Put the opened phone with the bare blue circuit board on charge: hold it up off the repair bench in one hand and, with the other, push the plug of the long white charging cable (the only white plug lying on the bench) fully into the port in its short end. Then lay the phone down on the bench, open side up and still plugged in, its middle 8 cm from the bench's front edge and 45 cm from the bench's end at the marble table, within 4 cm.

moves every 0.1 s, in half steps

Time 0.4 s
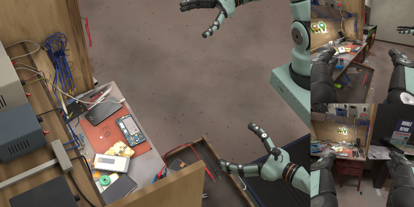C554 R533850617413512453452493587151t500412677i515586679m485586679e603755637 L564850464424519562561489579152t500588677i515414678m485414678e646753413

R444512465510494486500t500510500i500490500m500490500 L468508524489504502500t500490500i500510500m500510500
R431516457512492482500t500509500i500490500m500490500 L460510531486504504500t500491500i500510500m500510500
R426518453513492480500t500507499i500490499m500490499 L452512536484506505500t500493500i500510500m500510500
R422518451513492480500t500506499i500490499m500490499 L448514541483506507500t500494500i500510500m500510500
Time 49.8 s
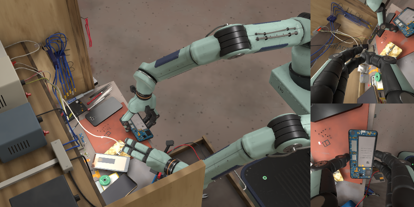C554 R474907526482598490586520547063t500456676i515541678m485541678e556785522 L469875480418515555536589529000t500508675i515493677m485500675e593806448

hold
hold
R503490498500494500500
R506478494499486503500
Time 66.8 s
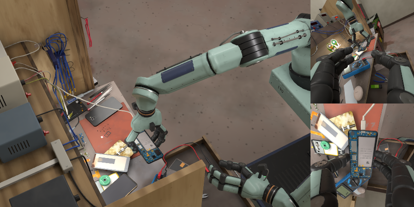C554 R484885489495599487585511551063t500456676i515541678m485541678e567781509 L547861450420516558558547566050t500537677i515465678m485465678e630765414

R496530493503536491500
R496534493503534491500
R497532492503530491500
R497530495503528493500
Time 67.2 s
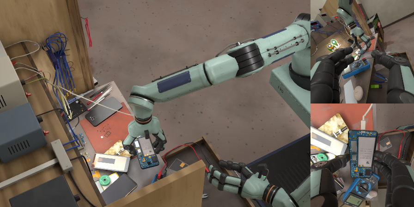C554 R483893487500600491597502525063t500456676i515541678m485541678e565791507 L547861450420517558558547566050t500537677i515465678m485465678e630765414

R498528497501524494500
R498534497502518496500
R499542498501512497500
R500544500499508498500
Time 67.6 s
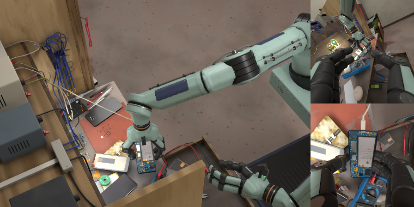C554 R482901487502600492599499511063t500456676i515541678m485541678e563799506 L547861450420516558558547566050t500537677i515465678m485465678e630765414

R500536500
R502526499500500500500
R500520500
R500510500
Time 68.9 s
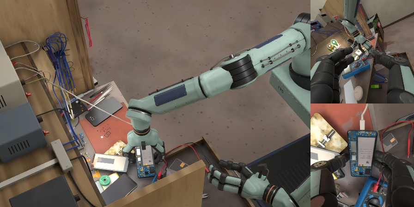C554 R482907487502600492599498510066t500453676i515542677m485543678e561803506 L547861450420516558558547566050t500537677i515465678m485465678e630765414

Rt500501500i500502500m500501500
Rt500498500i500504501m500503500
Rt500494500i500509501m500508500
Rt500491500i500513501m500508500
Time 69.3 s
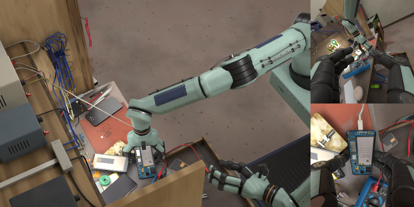C554 R482907487502600492599499510069t500452676i515542677m485545678e561803506 L547861450420516558558547566050t500537677i515465678m485465678e630765414

Rt500491500i500515501
Rt500493500i500514501
Rt500498501i500511501
Rt500502501
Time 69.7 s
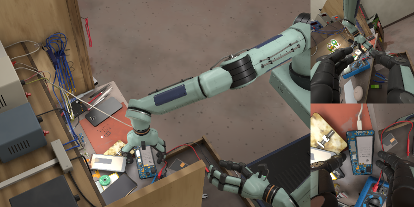C554 R482907487503600492599498510087t500443676i515553678m485552678e561803506 L547861450420516558558547566050t500537677i515465678m485465678e630765414

Rt500501500i500502500
R500502500t500509500i500491500m500494500
R500488500t500520498i500481499m500485499
R501466502t500531495i500472497m500477497e508484494
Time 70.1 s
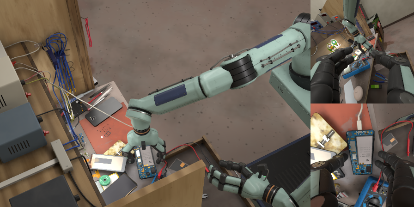C554 R482906487503600492599498510074t500452676i515550678m485546678e561803506 L547861450420516558558547566050t500537677i515465678m485465678e630765414

R502438503t500496500i500502500m500505500e515462497
R506420508499500503500t500484502m500514501e524444496
R514422522500500507500e537424495
R525432538500502512500
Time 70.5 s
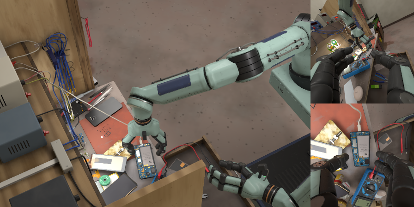C554 R483892489500600492599501510079t500448677i515550678m485550678e567791505 L547861450420516558558547566050t500537677i515465678m485465678e630765414

R533442550498502516500t500498500m500502500
R537452557499500517500
R541458562500502519500i500501500
R543458565499502520500
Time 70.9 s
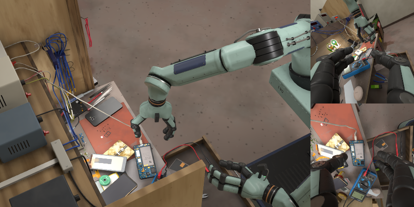C554 R490882499488599490599512509082t500447677i515551678m485552678e579771505 L547861450420516558558547566050t500537677i515465678m485465678e630765414

R545456568499502520500
R543458565500502519500
R539464558499502517500
R532470548500502514500
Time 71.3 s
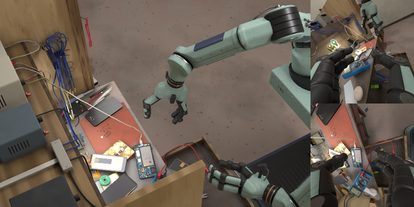C554 R500872514472595489595529507083t500446677i515552678m485552678e591754512 L547861450420516558558547566050t500537677i515465678m485465678e630765414

R524476540500502512500
R518482527500500507500
R514490517501500504500
R507496510
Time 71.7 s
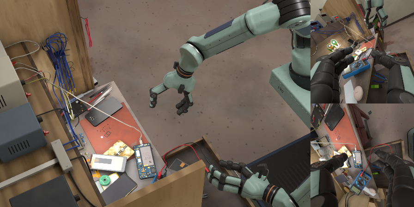C554 R503868520466593489593535506083t500446677i515552678m485552678e596747518 L547861450420516558558547566050t500537677i515465678m485465678e630765414

R502498503
hold
hold
hold
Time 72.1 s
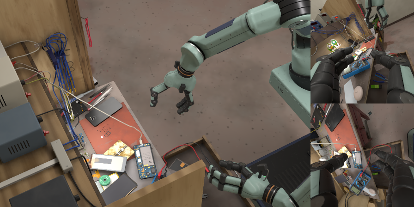C554 R504867521465593489593536507083t500446677i515552678m485552678e596746518 L547861450420516558558547566050t500537677i515465678m485465678e630765414

hold
hold
hold
hold
hold
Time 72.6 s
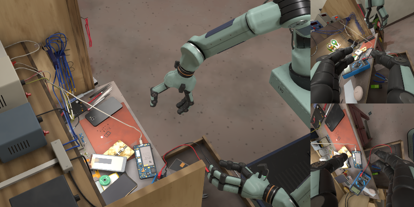C554 R504867521465593489593536507083t500446677i515552678m485552678e596746518 L547861450420516558558547566050t500537677i515465678m485465678e630765414

hold
hold
hold
hold
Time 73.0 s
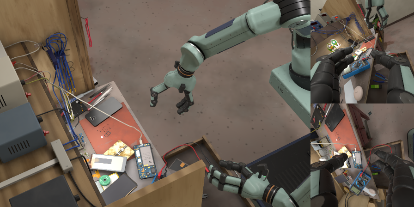C554 R504867521465593489593536506083t500446677i515552678m485552678e596746518 L547861450420516558558547566050t500537677i515465678m485465678e630765414

hold
hold
hold
hold
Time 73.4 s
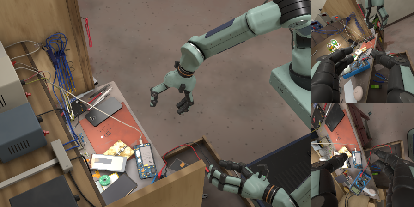C554 R504867521465593489593536506083t500446677i515552678m485552678e596746518 L547861450420516558558547566050t500537677i515465678m485465678e630765414

done
